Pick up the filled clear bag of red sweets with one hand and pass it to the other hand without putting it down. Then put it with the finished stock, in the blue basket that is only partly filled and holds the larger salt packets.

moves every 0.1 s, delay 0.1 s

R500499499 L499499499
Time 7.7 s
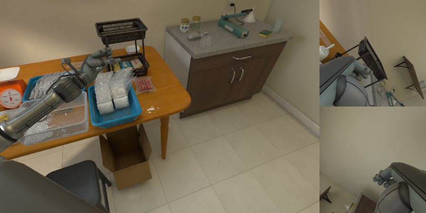C545 R678614316482494598598496518114t518487647i525624648m505625649r485625645l467623622e633628180 L446593424586490549548489413115t518513647i525376648m505376649r485375645l467377622e362613309

R500502499 L500502499
R500509499e499510501 L500509499e502511500
R500518499e499519501 L500518499e502520500
R500526499e499527501 L499526499e502528500
R500529499e499530501 L499528499e501530500
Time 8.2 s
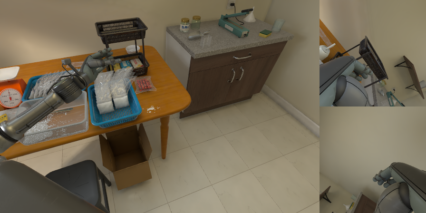C545 R679617311482495598598496518114t518487647i525624648m505625649r485625645l467623622e633632175 L448597420587491549548489413115t518513647i525376648m505376649r485375645l467377622e364617305

R499525499e501528501 L499525499e500528501
R499517498e501520500 L500517498e500520502
L500508498
hold
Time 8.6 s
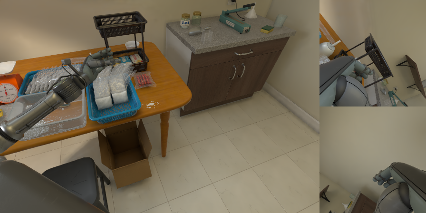C545 R682612316482495598598496518114t518487647i525624648m505625649r485625645l467623622e635627180 L450592425587490549548489413115t518513647i525376648m505376649r485375645l467377622e366612310

hold
R500500499
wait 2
L501499501500500503500
L504499502499501507500
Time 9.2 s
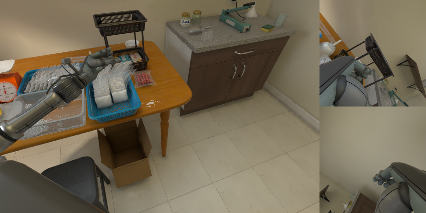C545 R678613317482495598598496518114t518487647i525624648m505625649r485625645l467623622e632627182 L446593426587491549548489413115t518513647i525376648m505376649r485375645l467377622e362612311

L508499504499501513500
L512499506498502519500
L515499507497502523500
L517499508497502525500
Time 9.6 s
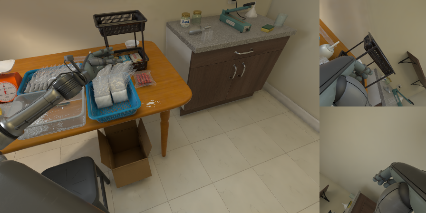C545 R678613317482495598598496518114t518487647i525624648m505625649r485625645l467623622e632627182 L449593428587503548548494413115t518513647i525376648m505376649r485375645l467377622e363610315

L518499508497503526500
L518500508497503526500
L518500508497503526500
L518500508497503526500
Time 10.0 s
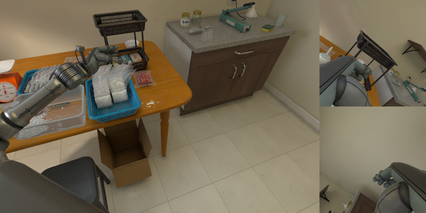C545 R678613317482495598598496518114t518487647i525624648m505625649r485625645l467623622e632627182 L453594430585525546547503412115t518513647i525376648m505376649r485375645l467377622e366609321

L519499509497503526500
L519499509497503527500
L520500509497503527500
L520502508497502527500
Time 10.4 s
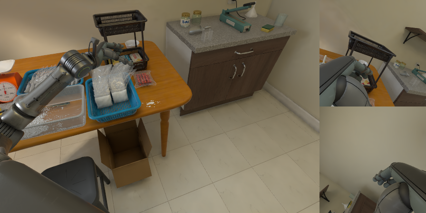C545 R678613317482495598598496518114t518487647i525624648m505625649r485625645l467623622e632627182 L459596433575551542541514410115t518513647i525376648m505376649r485375645l467377622e376609332

L520505508497502526500
L521509508497502526500
L521514509496503526500
L521518509496503526500
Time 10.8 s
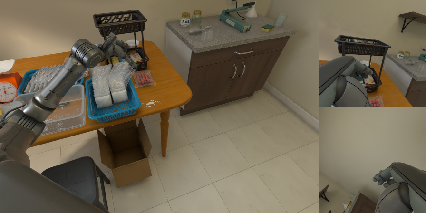C545 R678613317482495598598496518114t518487647i525624648m505625649r485625645l467623622e632627182 L465599436559571539534521409115t518513647i525376648m505376649r485375645l467377622e390613341

L521521509496503526500
L521523509497502526500
L521525509497502526500
L522526509497502526500
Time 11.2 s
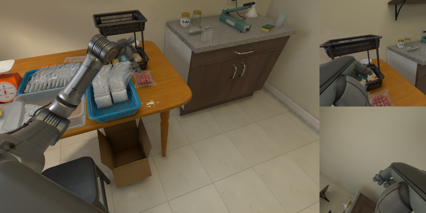C545 R678613317482495598598496518114t518487647i525624648m505625649r485625645l467623622e632627182 L470606439538586534525526407115t518513647i525376648m505375649r485375645l467377622e408618346

L522526509497502526500
L522526508497502526500
L521527508497503526500
L522527508497503526500
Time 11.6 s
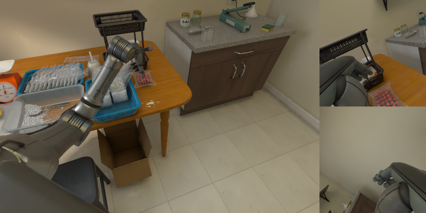C545 R678613317482495598598496518114t518487647i525624648m505625649r485625645l467623622e632627181 L476615441514594531515528405115t518513647i525376648m505375649r485375645l467377622e427623348

L521527508497503526500
L520526508497502525500
L517522507498502521500
L513518505499501516500
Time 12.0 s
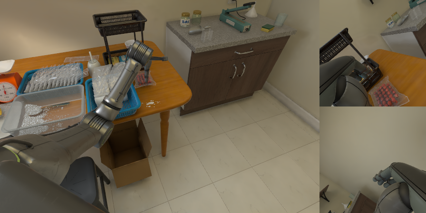C545 R678613317482495598598496518114t518487647i525624648m505625649r485625645l467623622e632627181 L481623444489596527505528404115t518513647i525376648m505375649r485375645l467377622e444625347

L508511503499501510500
hold
hold
hold
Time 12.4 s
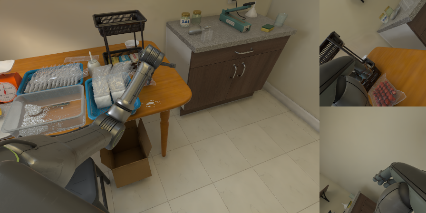C545 R678613317482495598598496518114t518487647i525624648m505625649r485625645l467623622e632627181 L483627445478594526501527404115t518513647i525376648m505375649r485375645l467377622e449625346

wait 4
L498499499
hold
hold
hold
L498504503t500499500i500502500m500502500r500502500l500501501
L497510506t500495501i500505501m500505500r500505500l500503502
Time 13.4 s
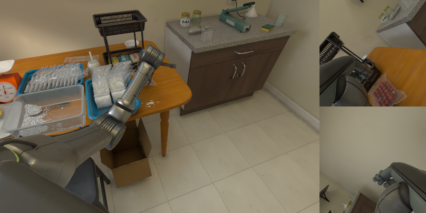C545 R678613317482495598598496518114t518487647i525624648m505625649r485625645l467623622e632627181 L483627445478594526501527404115t518513647i525376648m505376649r485375645l467377622e449625346

L496516510i500505501r500505500
L495519512501500500500t500493501i500506500m500505500r500505500l500503501
L495521513t500494500i500505500m500505500r500505500l500504502
L495521512i500504500m500505500r500505500l500505502
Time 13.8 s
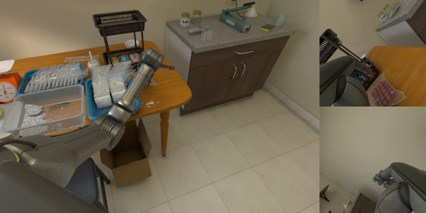C545 R678613317482495598598496518114t518487647i525624648m505625649r485625645l467623622e632627181 L482633449478594526501527404103t518504648i525385649m505382649r485382645l467384626e448625346

L496520510t500496500i500505500m500505500r500505500l500505502
L497519507t500495500m500505500r500505500l500505502
L498518504t500495500i500504500m500505500r500505500l500505502
L499516501t500495500i500504500m500505500r500505500l499506501
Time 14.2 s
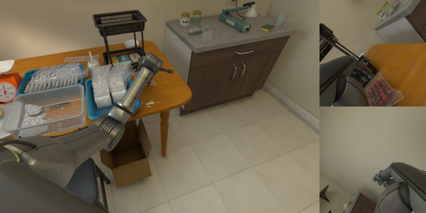C545 R678613317482495598598496518114t518487647i525624648m505625649r485625645l467623622e632627181 L482639451478594526501527404092t518498648i525390649m505389649r485388645l468393630e448626345

L499512500t500496500i500504500m500505500r500505500
Lt500496500i500504500m500505500r500505500
Lt500496500i500504500m500505500r500505500l500503499
Lt500496500i500504500m500505500r500505500l500504500
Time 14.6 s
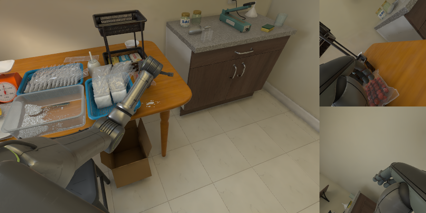C545 R678613317482495598598496518114t518487647i525624648m505625649r485625645l467623622e632627181 L482642452478594527501527404082t518494648i525395649m505395649r485395645l467399630e448627344

Lt500496500i500504500m500505500r500505500l500504500
Lt500496500i500505500m500505500r500505500l500505500
Lt500496500i500505500m500505500r500505500
Lt500496500i500505500m500505500r500505500l500504500
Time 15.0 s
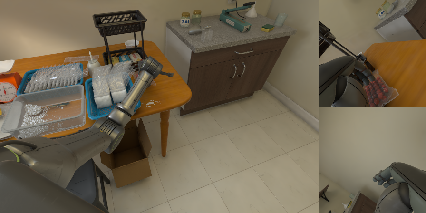C545 R678613317482495598598496518114t518487647i525624648m505625649r485625645l467623622e632627181 L482642452478594527501528404072t518490648i525400649m505400649r485400645l467404630e448627344

Lt500496500i500505500m500505500r500505500l500505500
Lt500496500i500505500m500505500r500505500l500505500
Lt500496500i500505500m500505500r500505500l500505500
Lt500495500i500505500m500505500r500505500l500505500
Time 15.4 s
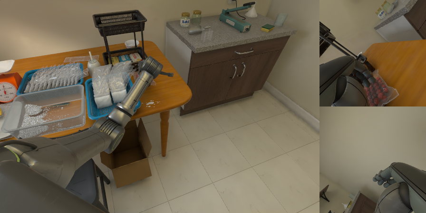C545 R678613317482495598598496518114t518487647i525624648m505625649r485625645l467623622e632627181 L482642452478594527501528404060t518484648i525407649m505407649r485407645l467411630e448627344

Lt500495500i500505500m500505500r500505500l500505500
Lt500495500i500505500m500505500r500505500l500505500
Lt500495500i500505500m500505500r500505500l500505500
Lt500495500i500505500m500505500r500505500l500505500
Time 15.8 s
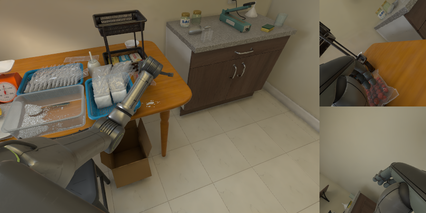C545 R678613317482494598598496518114t518487647i525624648m505625649r485625645l467623622e632627181 L482642452478594527501528404048t518479648i525413649m505414649r485413645l467417630e448627344

Lt499495500i500506500m500505500r500505500l500505500
Lt499495500i500506500m500505500r500505500l500505500
Lt500495500i500506500m500505500r500505500l500505500
Lt500495500i500506500m500505500r500505500l500505500
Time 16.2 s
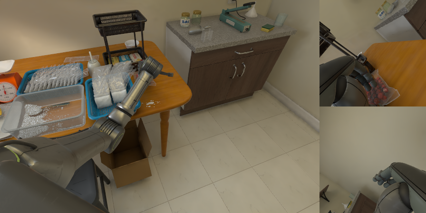C545 R678613317482494598598496518114t518487647i525624648m505625649r485625645l467623622e632627181 L482642452478594527501528404035t518473648i525420649m505420649r485420645l467423630e448627344

Lt500495500i500506500m500505500r500505500l500505500
Lt500495500i500506500m500505500r500505500l500505500
Lt500494500i500506500m500505500r500505500l501505500
Lt500494500i500506500m500505500r500505500l501506500
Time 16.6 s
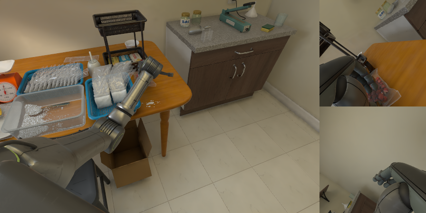C545 R678613317482494598598496518114t518487647i525624648m505625649r485625645l467623622e632627181 L482642452478594527501528404023t518467648i525427650m505426649r485426645l467430630e448627344

Lt500494500i500507500m500505500r500505500l500505500
Lt500494500i500507500m500505500r500505500l500505500
Lt500494500i500507500m500505500r500505500l500505500
Lt500494500i500508500m500506500r500505500l500505500
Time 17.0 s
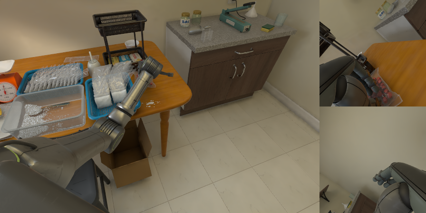C545 R678613317482495598598496518114t518487647i525624648m505625649r485625645l467623622e632627181 L482642452478594527501528404009t518459648i525435650m505432649r485432645l467436630e448627344

Lt500494500i500508499m500506500r500505500l500504500
Lt500494499i500507498m500506499r500505500
Lt500494500m500506500r500505500
Lt500494500m500506500r500505500
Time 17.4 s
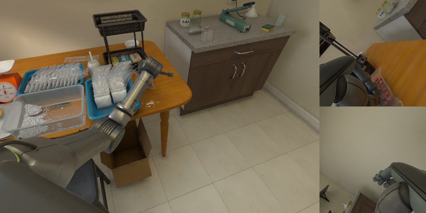C545 R678613317482495598598496518114t518487647i525624648m505625649r485625645l467623622e632627181 L482642452478594527501528404000t518454648i525441649m505438649r485438645l467440630e448627344

Lt500494500r500504500
Lt501492499i500501500m500502499
Lt502485495i499506498m500504498
Lt503476490i499513495m500507496
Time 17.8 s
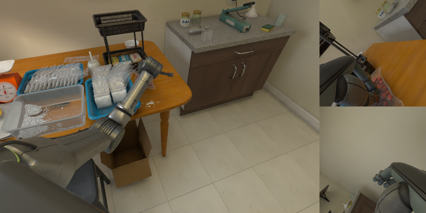C545 R678613317482495598598496518114t518487647i525624648m505625649r485625645l467623622e632627181 L482642452478594527501528404000t517450649i525440650m505441650r485442645l467440630e448627344

Lt504471487i498517493m501509495
hold
hold
hold
hold
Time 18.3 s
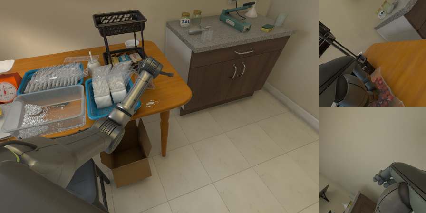C545 R678613317482495598598496518114t518487647i525624648m505625649r485625645l467623622e632627181 L482642452478594527501528404000t516447648i525440650m506442650r485442645l467440630e448627344

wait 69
L499494499t504477490i498514494m500506496r499498501l499498500
L499489499t502501500i500493502m499486502r498486504l494483503
L499483499t501540504i502459504m499461504r498453504l495458501
L499482500t500556502i501445500m499440500r498444500l499451497
L498486500t501556499i500456498m500453497r501460497l504461492
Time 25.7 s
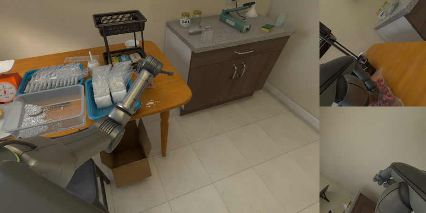C545 R678613317482494598598496518114t518487647i525624648m505625649r485625645l467623622e632627181 L482639451478594527501528404032t517466651i526416654m504416653r483412650l461411633e448626345

L498491499i499478496r503483497l504480493
Li500488497m501493498r502491497l503490495
L498497498
L498498497m500499500
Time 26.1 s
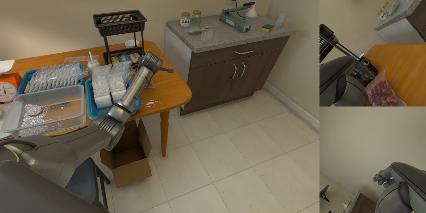C545 R678613317482494598598496518114t518487647i525624648m505625649r485625645l467623622e632627181 L481637451478594527501528404107t518508648i525387652m505380649r485383646l465382625e448625346

hold
L499498497
L499498497
L499498497
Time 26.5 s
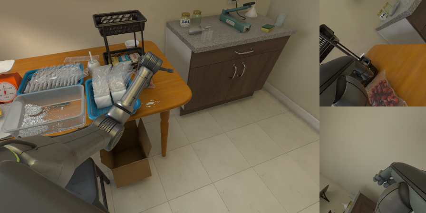C545 R678613317482494598598496518114t518487647i525624648m505625649r485625645l467623622e632627181 L481636451478594527501528404111t518509648i525382650m505379649r485379645l466380624e448626345

L498498496
L498498496
L498498496
L498498496
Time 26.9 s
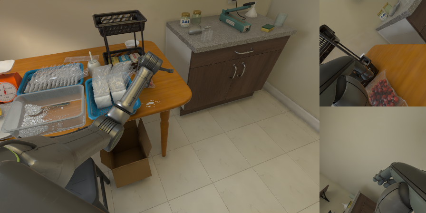C545 R678613317482494598598496518114t518487647i525624648m505625649r485625645l467623622e632627181 L481636450478594527501528404111t518509648i525382650m505379649r485379645l466380624e447626345

L498498496
L498498495
L498498496499500500500
L498498496
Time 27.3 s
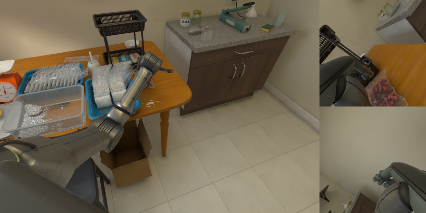C545 R678613317482495598598496518114t518487647i525624648m505625649r485625645l467623622e632627181 L481635449478594527501528404111t518509648i525382650m505379649r485379645l466380624e447627345

L498498496
L498498496
L498498496
L498498497
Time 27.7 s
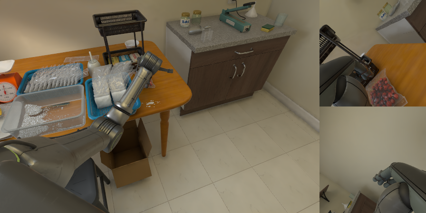C545 R678613317482495598598496518114t518487647i525624648m505625649r485625645l467623622e632627181 L481635448478594526501527404111t518509648i525382650m505379649r485379645l466380624e447627344

L498498497
hold
L498498497
hold
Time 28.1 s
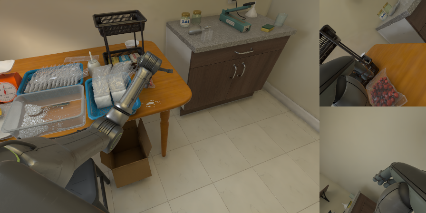C545 R678613317482494598598496518114t518487647i525624648m505625649r485625645l467623622e632627181 L480635447478594526501527404111t518509648i525382650m505379649r485379645l466380624e447627344

hold
hold
L499499499
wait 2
L498506504t500497500i500499499m500503500r500504500
L497513509t500495500i500500499m500505500r500505500l500500501
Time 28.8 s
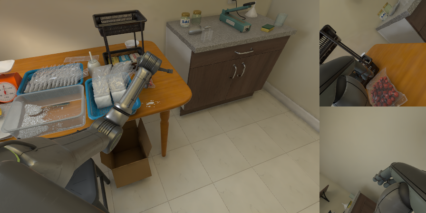C545 R678613317482494598598496518114t518487647i525624648m505625649r485625645l467623622e632627181 L480634446478594526501527404111t518509648i525382650m505379649r485379645l466380624e446627344

L497520512t500495500i500499499r500505500
L496524513t500496500i500497498m500505500r500505500
L497524509t500496500i500495498m500505500r500505500l501503501
L498522505t500496500i500495498m500505500r500505500l500504502
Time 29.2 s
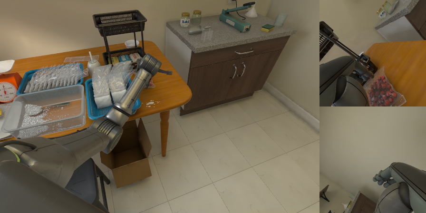C545 R678613317482495598598496518114t518487647i525624648m505625649r485625645l467623622e632627181 L480640450478594526501526404099t518503648i525387652m505386649r485386645l467382625e446627344

L499515501t500496500i500490498m500505500r500505500l500505502
L499508500t500496500m500505500r500505500l500505502
Lt500496500m500505500r500505500l500503501
Lt500496500m500505500r500505500l500502501
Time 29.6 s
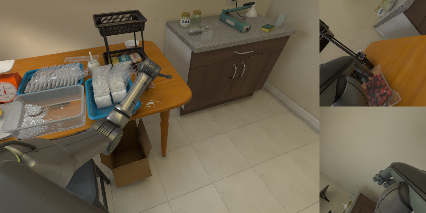C545 R678613317482495598598496518114t518487647i525624648m505625649r485625645l467623622e632627181 L480645451478594526501527404095t518498648i525381650m505391649r485391644l467388628e447628343

Lt500496500m500505500r500505500l500504501
Lt500496500m500505500r500505500l500507502
Lt500496500m500505500r500505500l500508501
Lt500496500m500505500r500505500l500507501
